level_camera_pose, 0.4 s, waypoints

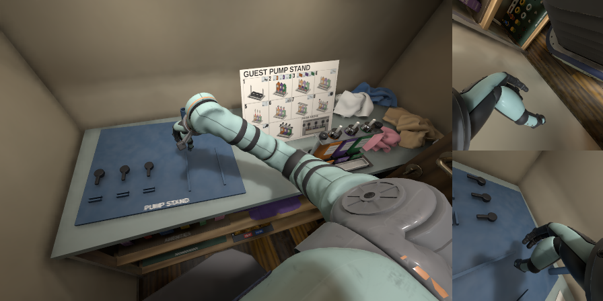R -110 445 383, 1 100 0, -71 1 71, 33, tips 12 16 104, 20 62 105, 5 62 105. L -270 864 -264, 5 84 -53, 41 -50 -76, 39, tips 13 -4 104, 12 -75 105, 6 -36 62. Base. Head -31 46. Camera 1390, 4 77 63, 100 -5 0
R473611346501600500429501571033t500500500i500500500m500500500 L432716184505584447541450424039t500500500i500500500m500500500 B500500500 E500500

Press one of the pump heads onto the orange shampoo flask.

R438620340500600500411500546033i500501500 L432716184505585447541450424039
